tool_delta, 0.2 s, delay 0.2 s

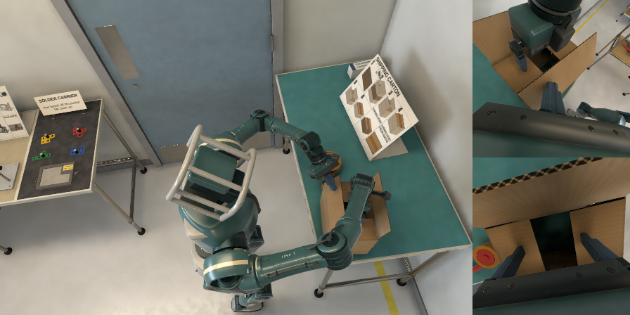R 332 1274 528, 10 99 1, -2 1 -100, 110. L 241 1224 592, 41 70 -59, -82 0 -57, 0. Base. Camera 1468, -10 85 52, 99 11 0

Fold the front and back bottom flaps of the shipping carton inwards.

R496500439500499499500 L481482535507505493500 B500500500
